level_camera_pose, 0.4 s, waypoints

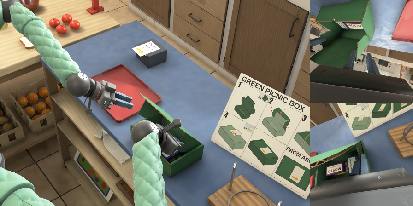R 108 1111 993, 58 69 44, 56 5 -83, 2. L -78 1082 1174, 86 49 10, -17 9 98, 31. Base. Camera 1260, 1 68 74, 100 -2 0
R527778498558569544556505417002 L480771543586549510483509598031 B500500500

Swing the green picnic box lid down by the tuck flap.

R527778498559568544556505417000 L478769547589536472529505596031
